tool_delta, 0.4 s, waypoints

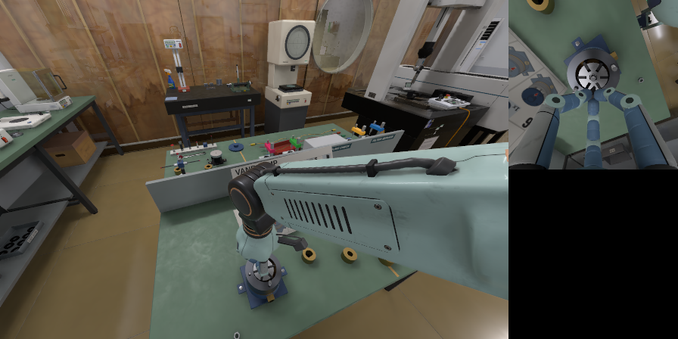R 9 448 199, 1 100 1, -69 1 -72, 4, tips 0 -11 146, 9 5 145, -7 5 145. Base. Camera 571, 0 62 79, 100 0 0

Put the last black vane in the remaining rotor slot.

R495496512508498485496t501511494i497493497m500495499 B500500500
